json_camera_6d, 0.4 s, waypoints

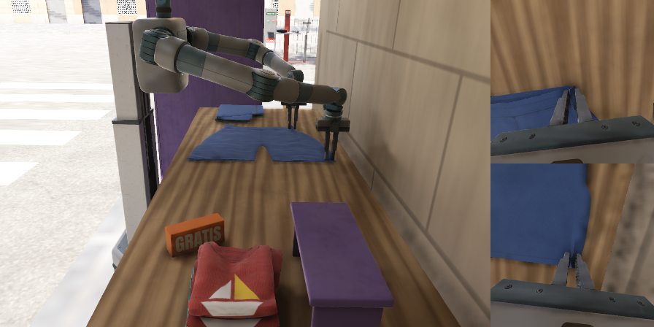R 355 -28 1582, -1 92 39, 100 1 -1, 15. L 248 -195 1979, -1 92 38, 100 1 -2, 16. Base. Camera 593, 1 -92 -38
{"right": {"position": [0.355, -0.028, 1.582], "rotation": [0.012, -0.388, 0.922, 1.000, 0.011, -0.009], "gripper": 0.015}, "left": {"position": [0.248, -0.195, 1.979], "rotation": [0.021, -0.383, 0.923, 1.000, 0.014, -0.017], "gripper": 0.016}, "base": [0.000, 0.000, 0.000]}

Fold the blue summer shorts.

{"right": {"position": [0.348, -0.025, 1.583], "rotation": [0.018, -0.387, 0.922, 1.000, 0.013, -0.014], "gripper": 0.008}, "left": {"position": [0.241, -0.194, 1.981], "rotation": [0.020, -0.382, 0.924, 1.000, 0.014, -0.016], "gripper": 0.007}, "base": [0.000, 0.000, 0.000]}
